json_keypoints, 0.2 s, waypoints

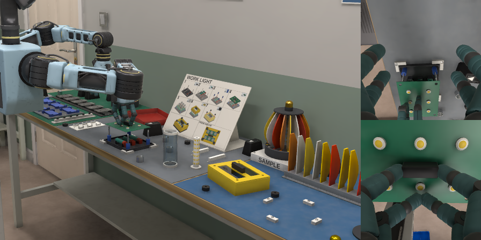R 426 -154 99, 0 0 -100, 1 -100 0, 33, tips 19 -25 131, 19 24 130, -19 6 126, -19 -5 126. L 457 43 188, 0 0 -100, 100 -4 0, 80, tips 19 48 131, 19 -48 131, -19 -48 131, -19 48 131. Base. Camera -566 -1697 604, 62 74 -26, 77 -64 2
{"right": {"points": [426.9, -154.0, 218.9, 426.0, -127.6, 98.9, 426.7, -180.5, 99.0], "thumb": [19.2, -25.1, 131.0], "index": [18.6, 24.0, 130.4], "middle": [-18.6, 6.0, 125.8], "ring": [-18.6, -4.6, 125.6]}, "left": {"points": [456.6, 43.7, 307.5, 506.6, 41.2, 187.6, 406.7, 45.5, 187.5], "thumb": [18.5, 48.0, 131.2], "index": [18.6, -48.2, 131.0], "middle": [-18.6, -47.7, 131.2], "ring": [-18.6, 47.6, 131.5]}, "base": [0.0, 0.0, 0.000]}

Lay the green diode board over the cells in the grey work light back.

{"right": {"points": [429.6, -156.7, 216.9, 428.9, -137.6, 97.0, 429.9, -175.6, 96.9], "thumb": [18.6, 0.2, 121.5], "index": [17.6, -12.1, 111.4], "middle": [-18.6, -9.1, 116.9], "ring": [-18.6, 11.4, 115.6]}, "left": {"points": [455.4, 43.5, 308.0, 506.1, 40.2, 188.2, 405.6, 45.7, 187.8], "thumb": [18.5, 48.2, 131.2], "index": [18.6, -48.5, 131.5], "middle": [-18.6, -47.8, 131.3], "ring": [-18.6, 47.7, 131.6]}, "base": [-0.1, 0.9, 0.000]}
